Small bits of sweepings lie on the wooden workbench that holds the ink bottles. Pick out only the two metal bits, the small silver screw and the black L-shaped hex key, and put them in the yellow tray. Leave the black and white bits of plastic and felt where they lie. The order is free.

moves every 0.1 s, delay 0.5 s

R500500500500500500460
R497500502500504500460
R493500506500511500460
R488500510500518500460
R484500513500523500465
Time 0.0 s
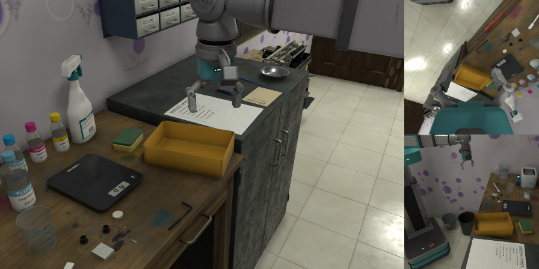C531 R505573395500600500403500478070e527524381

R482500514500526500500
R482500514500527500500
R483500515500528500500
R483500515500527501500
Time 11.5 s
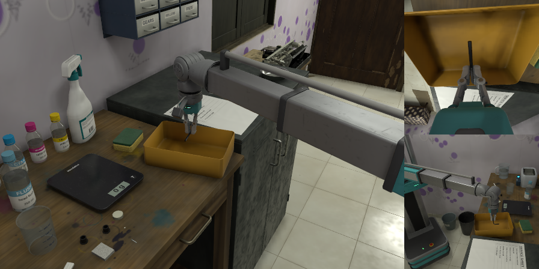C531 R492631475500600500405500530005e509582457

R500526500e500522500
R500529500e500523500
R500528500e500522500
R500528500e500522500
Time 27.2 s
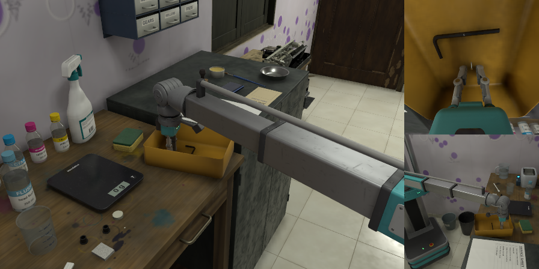C531 R477651478500600500466500406025e495602460

hold
hold
hold
R500499499
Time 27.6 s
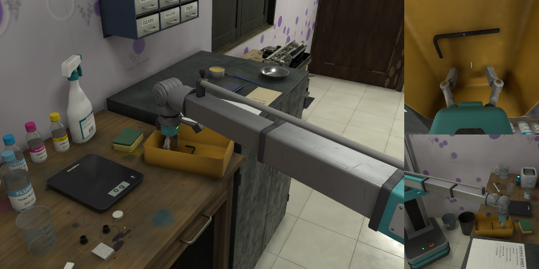C531 R477651478500600500466500406059e495602460

R500494499e501495499
R500487500e501487499
R500479500e501481500
R500473500e501478499
R500470500e501477499
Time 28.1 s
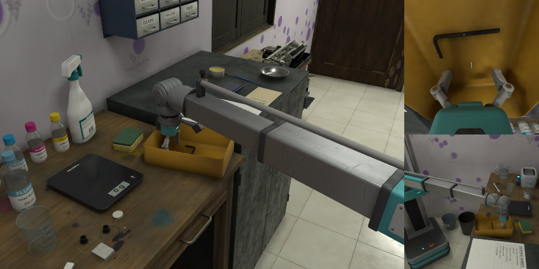C531 R477651478500600500466500406070e495602460

R500471500e501478499
R500471500e501478499
R500471500e501478499
R500473500e501478499
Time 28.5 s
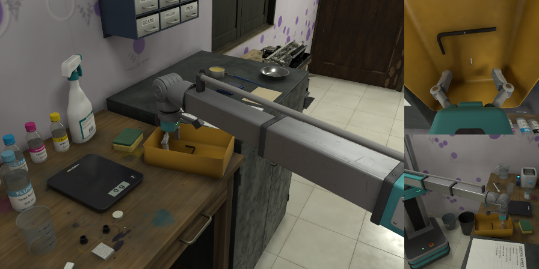C531 R477645478500600500466500406070e495594460

R501478500e501478499
R501486500e501487499
R500496500
hold
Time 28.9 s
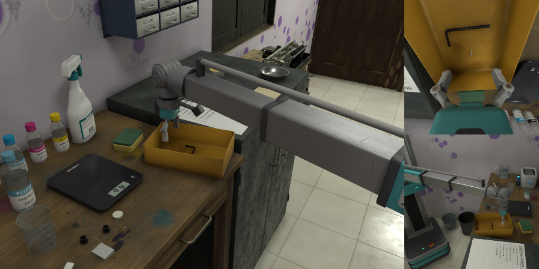C531 R477634478500600500466500406070e495584460

hold
hold
hold
hold
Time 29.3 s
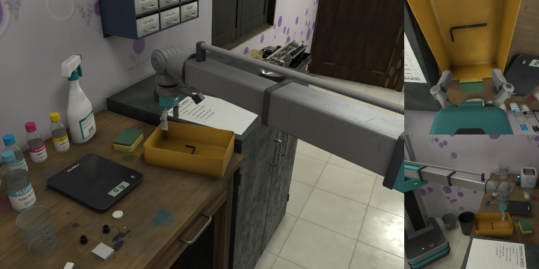C531 R477627478500600500466500406070e495578460

hold
hold
hold
hold
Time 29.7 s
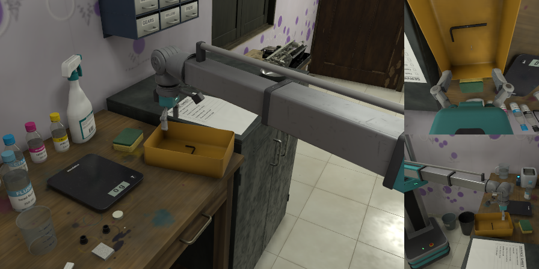C531 R477627478500600500466500406070e495579460

hold
hold
hold
hold
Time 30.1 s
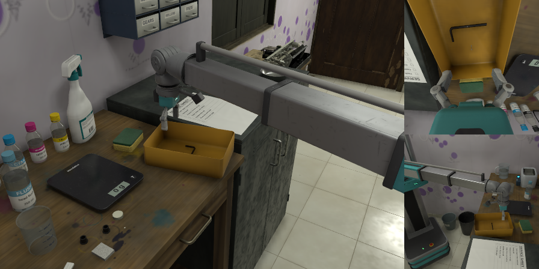C531 R477627478500600500466500406070e495579460

hold
hold
hold
hold
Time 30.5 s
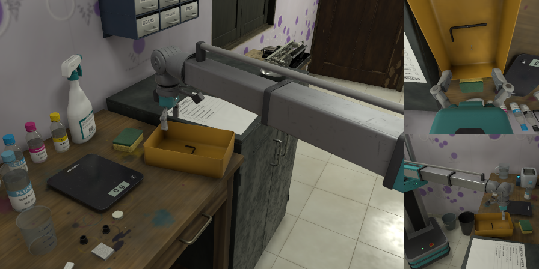C531 R477627478500600500466500406070e495579460

done
